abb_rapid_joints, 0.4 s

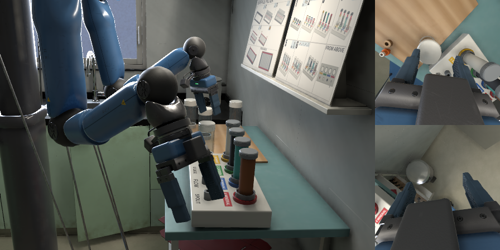R joints 42 -5 127 -1 -93 1, 376 -486 178, 34 -32 -88, -68 -73 0, 94. L joints -15 5 122 -8 -112 45, 475 141 194, 27 6 -96, 54 -83 10, 66. Torso joints 800. Base. Camera 310 -1028 486, 7 96 -28, 100 -7 2
T_ROB_R: MoveAbsJ [42.1,-4.9,126.5,-0.5,-93.5,0.6], vmax, fine, tool0;
T_ROB_R: g_MoveTo 94.0;
T_ROB_L: MoveAbsJ [-14.7,5.2,121.9,-7.8,-112.3,44.8], vmax, fine, tool0;
T_ROB_L: g_MoveTo 66.1;
Set_torso [800.4];
Set_base [0.0,0.0,0.0];

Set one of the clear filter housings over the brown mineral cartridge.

T_ROB_L: MoveAbsJ [-14.4,3.9,119.5,-9.4,-110.9,33.0], vmax, fine, tool0;
Set_base [0.0,0.2,0.0];
